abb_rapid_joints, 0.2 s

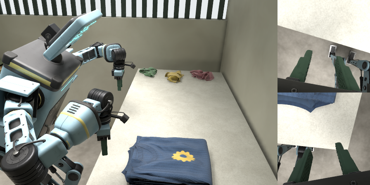R joints 104 64 -61 128 94 -106 47, 398 -291 964, 1 0 -100, 27 -96 0, 44. L joints 122 74 -82 132 97 -98 59, 374 320 960, 1 2 -100, 0 -100 -2, 44. Torso joints 382. Base. Camera 580 -1034 1540, -6 91 -41, 100 7 0
T_ROB_R: MoveAbsJ [104.1,63.9,-61.2,127.8,94.1,-106.0,47.1], vmax, fine, tool0;
T_ROB_R: g_MoveTo 44.3;
T_ROB_L: MoveAbsJ [122.3,73.6,-82.5,132.2,97.1,-98.0,58.8], vmax, fine, tool0;
T_ROB_L: g_MoveTo 43.8;
Set_torso [382.1];
Set_base [0.0,0.0,0.0];

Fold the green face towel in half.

T_ROB_R: MoveAbsJ [104.1,64.0,-61.1,128.0,94.2,-106.0,47.2], vmax, fine, tool0;
T_ROB_L: MoveAbsJ [122.3,73.6,-82.5,132.3,97.1,-98.0,58.9], vmax, fine, tool0;
Set_base [7.2,31.1,0.8];
